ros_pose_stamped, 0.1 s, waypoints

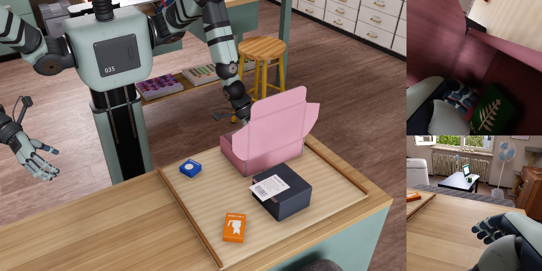R 454 -292 1051, 12 66 -74, 98 -18 0, 72, tips 13 -3 105, 18 81 105, 3 82 105, -10 82 102. L 551 290 917, 2 24 -97, -100 2 -2, 60, tips 13 -2 105, 18 -75 105, 3 -75 106, -10 -71 102. Base. Camera 1314 -254 1683, -72 33 -60, 46 89 -5
right_pose: {position: {x: 0.4539, y: -0.2917, z: 1.0512}, orientation: {x: -0.717, y: -0.598, z: -0.273, w: 0.231}}
right_gripper: {position: 0.0721}
right_thumb: {thumb_x: 0.0126, thumb_y: -0.0031, thumb_z: 0.1048}
right_index: {index_x: 0.0177, index_y: 0.0814, index_z: 0.1055}
right_middle: {middle_x: 0.0034, middle_y: 0.0817, middle_z: 0.1052}
right_ring: {ring_x: -0.0105, ring_y: 0.0823, ring_z: 0.1022}
left_pose: {position: {x: 0.5506, y: 0.2900, z: 0.9173}, orientation: {x: -0.696, y: 0.707, z: 0.079, w: 0.094}}
left_gripper: {position: 0.0601}
left_thumb: {thumb_x: 0.0127, thumb_y: -0.0023, thumb_z: 0.1046}
left_index: {index_x: 0.0175, index_y: -0.0751, index_z: 0.1052}
left_middle: {middle_x: 0.0034, middle_y: -0.0748, middle_z: 0.1056}
left_ring: {ring_x: -0.0102, ring_y: -0.0708, ring_z: 0.1022}
base: {forward: 0.0000, left: 0.0000, turn_left: 0.000}

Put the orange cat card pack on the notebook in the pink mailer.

right_pose: {position: {x: 0.4537, y: -0.2923, z: 1.0511}, orientation: {x: -0.715, y: -0.596, z: -0.279, w: 0.234}}
right_gripper: {position: 0.0722}
right_thumb: {thumb_x: 0.0127, thumb_y: -0.0034, thumb_z: 0.1048}
right_index: {index_x: 0.0176, index_y: 0.0811, index_z: 0.1053}
right_middle: {middle_x: 0.0034, middle_y: 0.0819, middle_z: 0.1052}
right_ring: {ring_x: -0.0105, ring_y: 0.0824, ring_z: 0.1023}
left_pose: {position: {x: 0.5446, y: 0.2883, z: 0.9622}, orientation: {x: -0.692, y: 0.711, z: 0.081, w: 0.096}}
left_gripper: {position: 0.0722}
left_thumb: {thumb_x: 0.0128, thumb_y: 0.0034, thumb_z: 0.1045}
left_index: {index_x: 0.0176, index_y: -0.0811, index_z: 0.1052}
left_middle: {middle_x: 0.0034, middle_y: -0.0809, middle_z: 0.1056}
left_ring: {ring_x: -0.0102, ring_y: -0.0822, ring_z: 0.1022}
base: {forward: 0.0001, left: -0.0005, turn_left: 0.000}
